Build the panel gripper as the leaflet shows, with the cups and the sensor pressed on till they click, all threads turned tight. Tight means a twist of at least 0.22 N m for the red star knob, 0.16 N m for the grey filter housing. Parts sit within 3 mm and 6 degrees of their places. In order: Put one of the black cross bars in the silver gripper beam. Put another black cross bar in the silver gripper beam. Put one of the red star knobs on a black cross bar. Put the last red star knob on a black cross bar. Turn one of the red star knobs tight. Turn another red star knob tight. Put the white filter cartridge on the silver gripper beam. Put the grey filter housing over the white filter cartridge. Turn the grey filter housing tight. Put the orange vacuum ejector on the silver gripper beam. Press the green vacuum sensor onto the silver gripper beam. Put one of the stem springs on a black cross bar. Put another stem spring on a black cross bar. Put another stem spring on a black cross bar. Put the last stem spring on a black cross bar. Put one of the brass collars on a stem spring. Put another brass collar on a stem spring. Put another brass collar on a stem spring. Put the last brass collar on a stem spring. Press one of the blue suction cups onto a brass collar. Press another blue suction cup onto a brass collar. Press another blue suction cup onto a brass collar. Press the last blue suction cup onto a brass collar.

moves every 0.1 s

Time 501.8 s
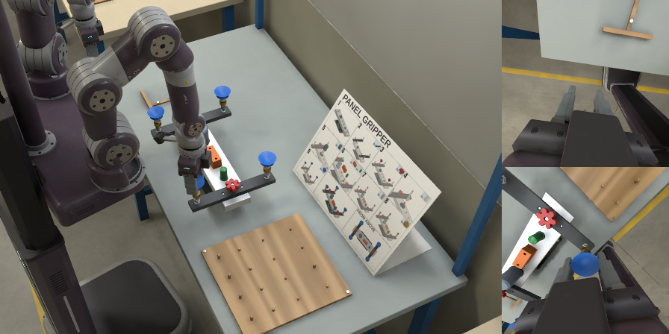C548 R461820531501600500479500402048e448694524 L373819659500600499540499408037e369699629

R500504499
R499502500
hold
R500501499
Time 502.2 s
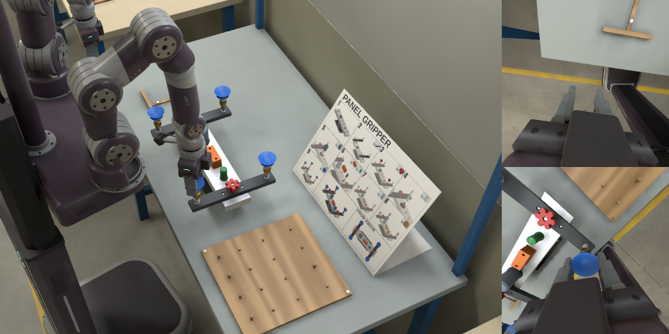C548 R460821531501600500479500402048e448695525 L373819659500600499540499408037e369699629

hold
Re496502498 Le499503494
R500503499
R500505499
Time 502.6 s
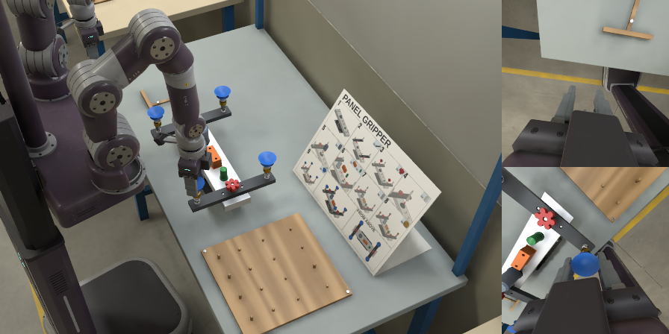C548 R460821531501600500479500402048e447695524 L373819659500600499540499408037e369699628

R500507499
R500508499
hold
hold
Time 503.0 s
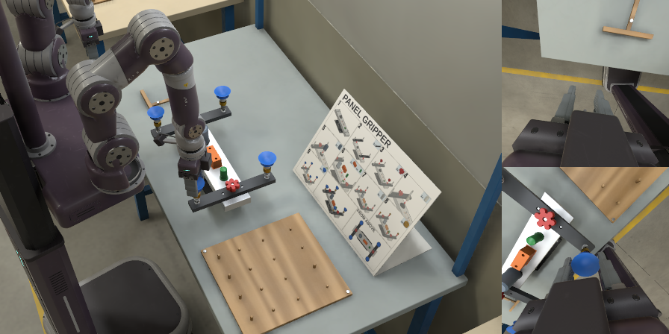C548 R461822531501600500479500402048e448696524 L373819659500600499540499408037e369699628

R499503500
R499498500501500501500
R499497500
hold
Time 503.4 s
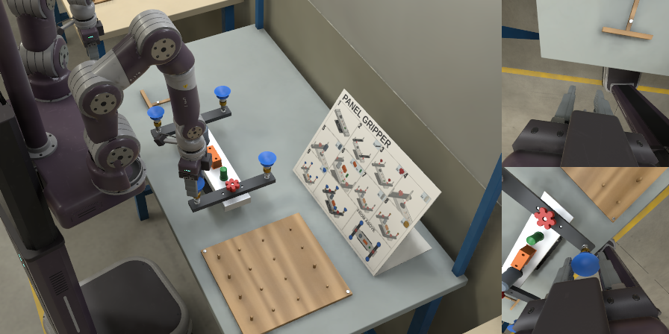C548 R461822531500600501479501402048e448695524 L373819659500600499540499408037e369699628

hold
hold
R499499499
hold
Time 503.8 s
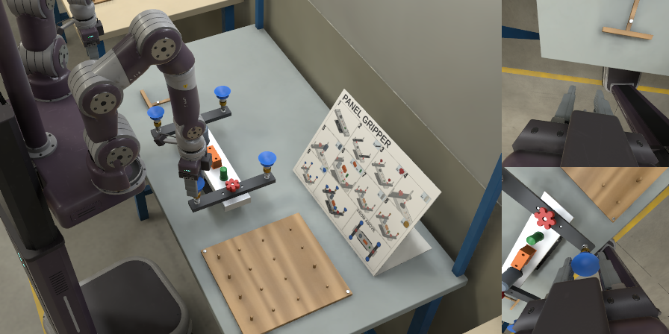C548 R461822531500600501479501402048e448695524 L373819659500600499540499408037e369699628

hold
hold
hold
hold
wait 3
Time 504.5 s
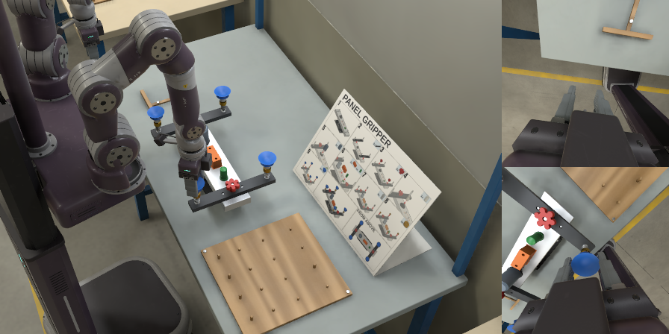C548 R461822531500600501479501402048e448695524 L373819659500600499540499408037e369699628

R499499499500500500513
hold
hold
hold
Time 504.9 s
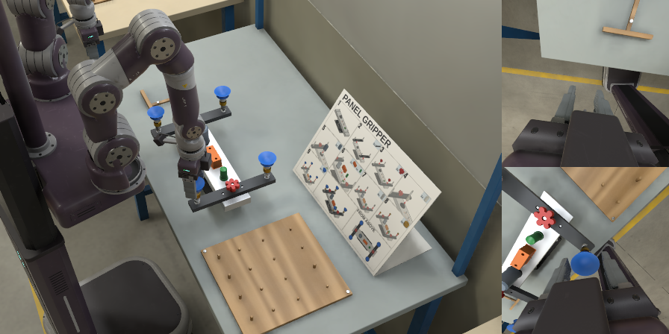C548 R460821531500600500479501402061e448695524 L373819659500600499540499408037e369699628

R501496500
R501488500
R508482496
R522479490
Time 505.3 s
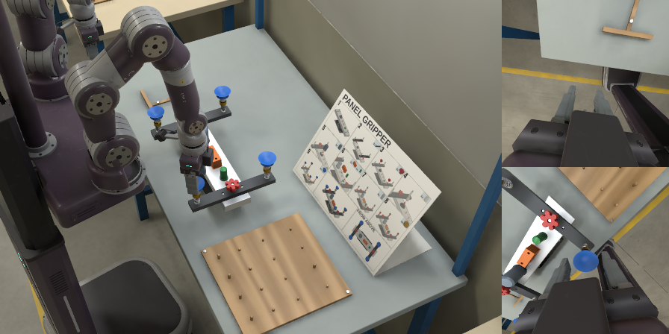C548 R463816530500600501479501402061e445692522 L373819659500600499540499408037e369699628

R536480484500500500519
R545483481
R549485479
R549485478
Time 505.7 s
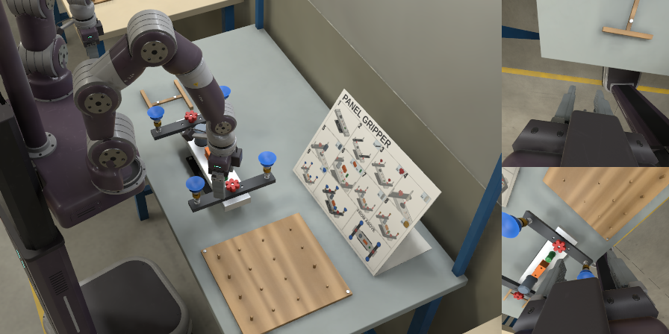C548 R482808522500600502479502402080e448690515 L373819659500600499540499408037e369699628

R547487479
R545490480
R536495484
R523501489
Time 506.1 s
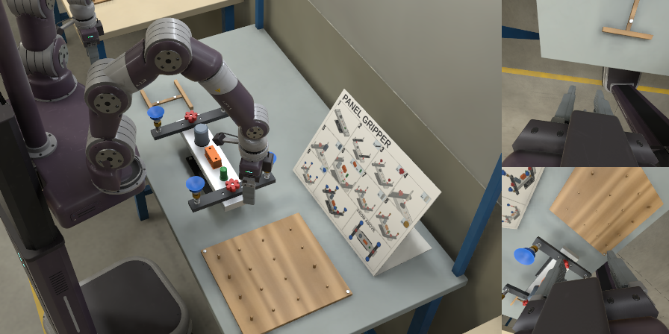C548 R499805515500600501479501402080e456692512 L373819659500600499540499408037e369699628

R512503494
hold
R500500499
hold
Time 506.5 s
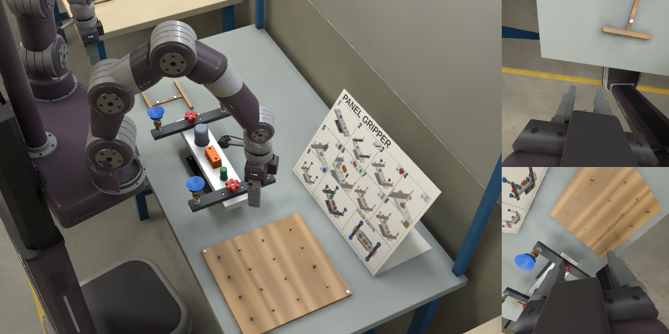C548 R501806514500600501479501402080e458693511 L373819659500600499540499408037e369699628

hold
hold
hold
hold
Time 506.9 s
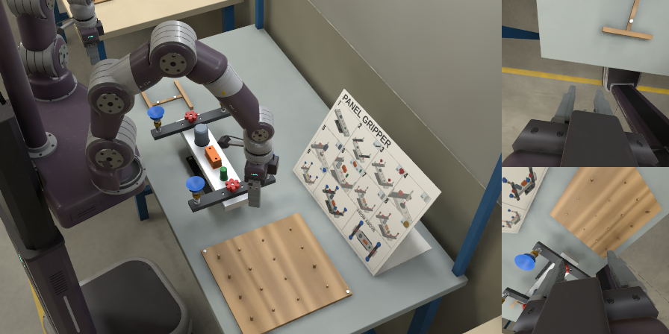C548 R501806514500600501479501402080e458693511 L373819659500600499540499408037e369699628

hold
hold
hold
hold
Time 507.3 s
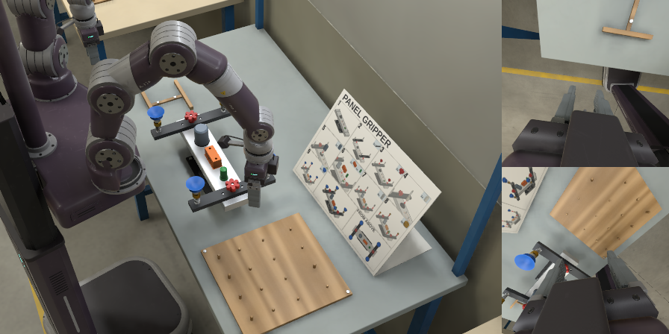C548 R501806514501600501479501402080e458693511 L373819659500600499540499408037e369699628

done
